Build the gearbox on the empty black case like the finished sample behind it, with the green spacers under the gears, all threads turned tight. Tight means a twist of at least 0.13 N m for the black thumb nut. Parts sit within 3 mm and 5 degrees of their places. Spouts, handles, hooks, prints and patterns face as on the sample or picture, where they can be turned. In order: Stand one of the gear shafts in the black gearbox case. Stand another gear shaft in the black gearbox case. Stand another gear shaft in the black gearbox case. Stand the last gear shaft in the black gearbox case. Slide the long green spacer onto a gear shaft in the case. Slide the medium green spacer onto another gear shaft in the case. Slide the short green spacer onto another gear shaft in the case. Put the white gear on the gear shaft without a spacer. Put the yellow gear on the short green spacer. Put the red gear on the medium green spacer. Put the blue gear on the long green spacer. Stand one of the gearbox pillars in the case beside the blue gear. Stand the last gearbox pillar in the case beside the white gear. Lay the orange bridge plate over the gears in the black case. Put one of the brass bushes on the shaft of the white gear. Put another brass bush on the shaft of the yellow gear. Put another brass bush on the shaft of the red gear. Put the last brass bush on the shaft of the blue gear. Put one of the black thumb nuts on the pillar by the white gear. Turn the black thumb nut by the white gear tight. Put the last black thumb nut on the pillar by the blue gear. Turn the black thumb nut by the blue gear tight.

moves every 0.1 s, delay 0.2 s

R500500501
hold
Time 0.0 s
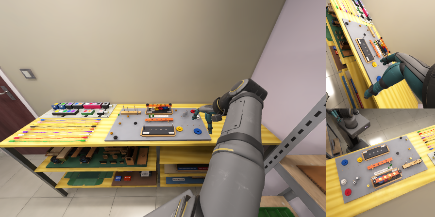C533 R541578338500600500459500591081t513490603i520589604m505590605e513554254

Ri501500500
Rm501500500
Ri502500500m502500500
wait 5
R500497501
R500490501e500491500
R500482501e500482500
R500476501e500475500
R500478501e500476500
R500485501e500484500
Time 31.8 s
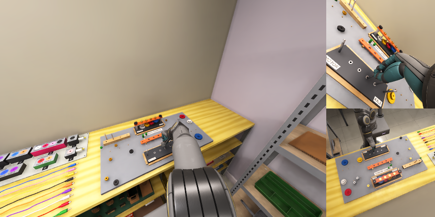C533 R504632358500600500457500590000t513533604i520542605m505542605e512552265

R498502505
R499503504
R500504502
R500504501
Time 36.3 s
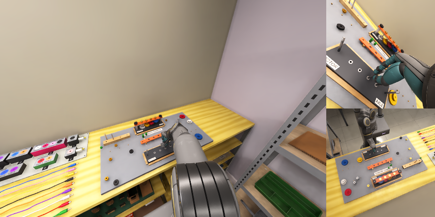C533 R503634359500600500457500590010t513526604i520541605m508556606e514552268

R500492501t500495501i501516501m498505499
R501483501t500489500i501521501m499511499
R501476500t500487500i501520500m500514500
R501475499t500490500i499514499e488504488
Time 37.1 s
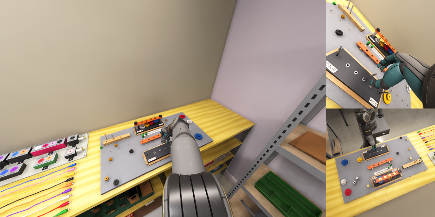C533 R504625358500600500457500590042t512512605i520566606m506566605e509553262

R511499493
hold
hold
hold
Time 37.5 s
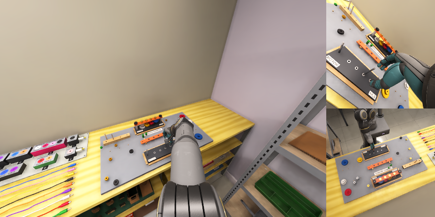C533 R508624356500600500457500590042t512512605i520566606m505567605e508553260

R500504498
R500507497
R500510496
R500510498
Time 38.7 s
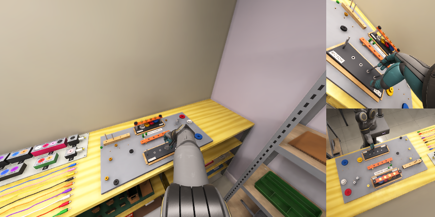C533 R508630354499600503458497591042t512512605i520566605m505567605e510553260

hold
R501505500t500506500i500495501m500494500
R500497501t500512500i500490501m500489500
R498491502i500489501m500489500
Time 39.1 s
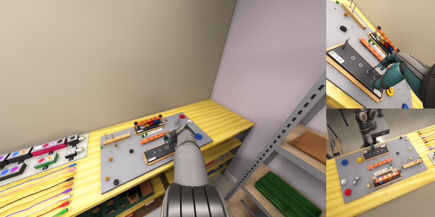C533 R508630354498600503458497591041t512513605i520566605m505566605e510553260

R494486501t501510498i500496499m500496498
R486487502t503524492i499488497m499489496
R477493504t504534484i498483494m499483493
R463498509t500497501i500501501m500501501e495499505
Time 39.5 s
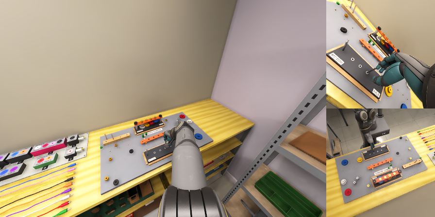C533 R506626354500600500457500591014t513529603i520556604m505555604e508554259

R453500512t498484505i501506502m501506503e496499510
R444501514t498481507e496498515
R439501515e498498519
R436501516e498498524
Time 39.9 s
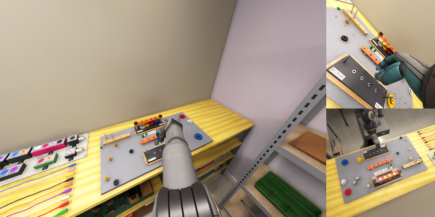C533 R492626357501600500457501590014t513528603i520554605m505553605e507553261

R435500516e495499528
R436499516e487502527
R437499516e474507522
R438500516
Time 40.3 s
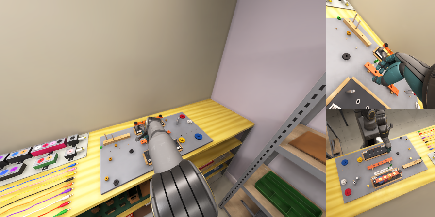C533 R470626363501600500457501590018t512524605i520555605m506554605e505553270

R437501516
R436502515
R436503516
R436503516
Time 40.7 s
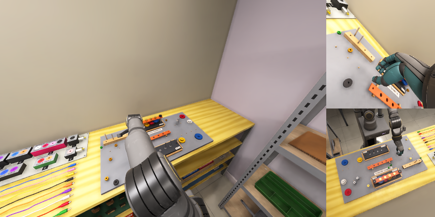C533 R445626369501600500458500591018t512524605i520555605m506554605e490559275

R438502516
R444502514
R453502511
R465503508
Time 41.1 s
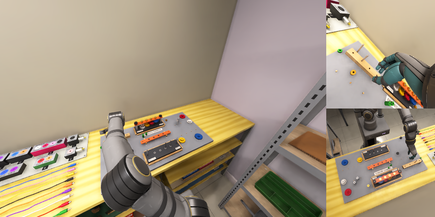C533 R427626374501600500458501591018t512524605i520555605m506554605e476571282

R477504506
R488503504
hold
R499500501
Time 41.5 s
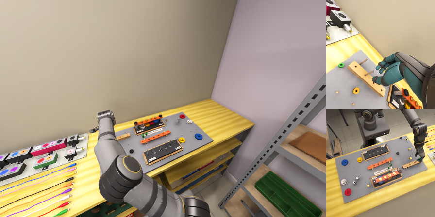C533 R417627376500600500458500591018t512524605i520555605m506554605e471578287

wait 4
R502500500
hold
R502499500
hold
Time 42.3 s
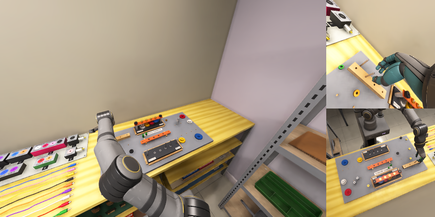C533 R416628376500600500457500590018t512524605i520555605m506554605e471578287

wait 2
R499505502
R497511504
R497517505
R498518504
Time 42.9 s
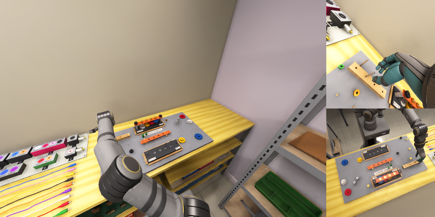C533 R416629376500600500457500590018t512524605i520555605m506554605e471579287

R500518502
R501516500
R501511500
hold
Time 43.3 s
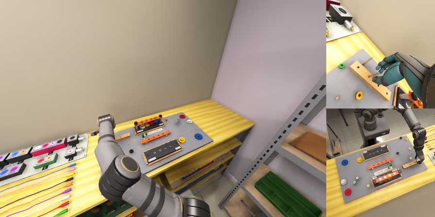C533 R415635377500600500457500590018t512524605i520555605m506554605e469581288

hold
hold
Rt500504500i500498501m500498501
Rt500507500i500496501m500496501
Ri500495500m500495500
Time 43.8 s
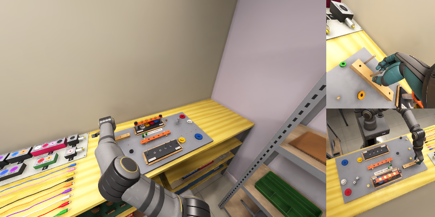C533 R415637377500600500457500590018t512524605i520555605m506554605e469581288

Rt500506500i500493500m500494500
Rt500506500i500493500m500494500
Rt500505500i500494500m500494500
R501498501t500504499i500495499
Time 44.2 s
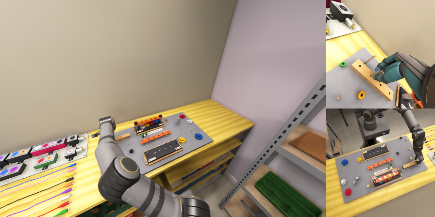C533 R415637377500600500457500590002t513533605i520547606m506547606e469581288

R501491501t500503499i499497499m500498499
R501482501t500504499i499497499m500498499
R501475500
R502474500
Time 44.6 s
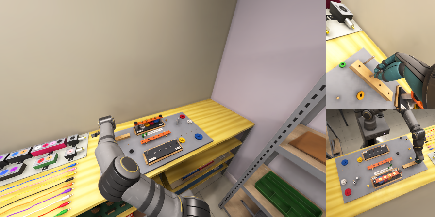C533 R415633377500600500457500591000t512534605i520544606m506544605e470581288

R507479498
R514486497
R525493494
R537497491
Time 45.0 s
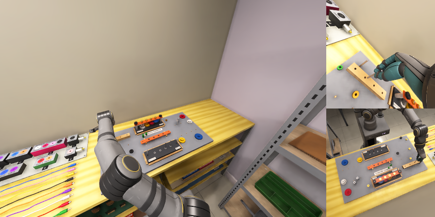C533 R418627376500600500457500590000t512535605i520544606m506543605e471578287

R549500488
R558501485e534464479
R563502484
R564502483
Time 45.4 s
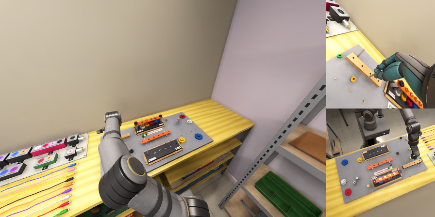C533 R432626373500600501457499590000t512535605i520544606m506543605e479568280

R564502483
R564502483
R562502483
R561503484e547483487
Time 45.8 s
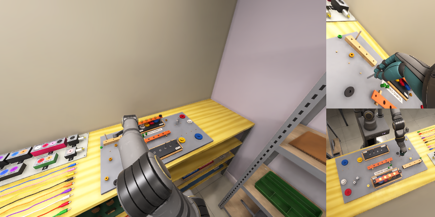C533 R453627366499600501457499590000t512535605i520544606m506543605e495557274

R560504484e533490481
R560503484499500499500e519496475
R559501485e509500472
R558499485e504502473
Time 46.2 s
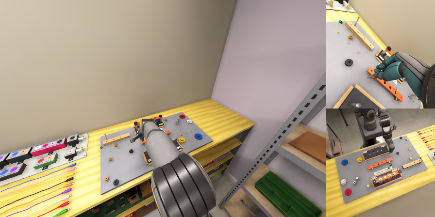C533 R476629359500600500457500590000t512535605i520544606m506543605e508552268

R551499488
R540499490
R527503494
R516508497
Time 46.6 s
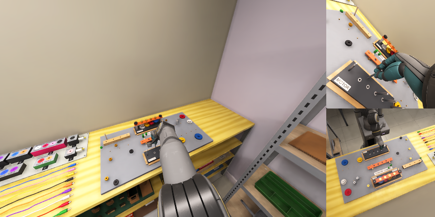C533 R493629355500600500457500590000t512535605i520544606m506543605e509553261

R508510499
hold
hold
hold
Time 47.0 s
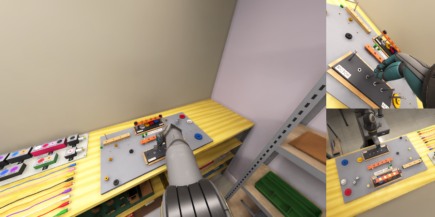C533 R496632354500600500457500590000t512535605i520544606m506543605e510553261

hold
hold
hold
R499499502
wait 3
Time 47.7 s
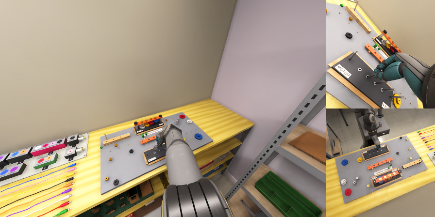C533 R495632354500600500457500590000t512535605i520544606m506543605e510553261

R499501502
R499501504500500501500
R499502504
R499503503
R499504501
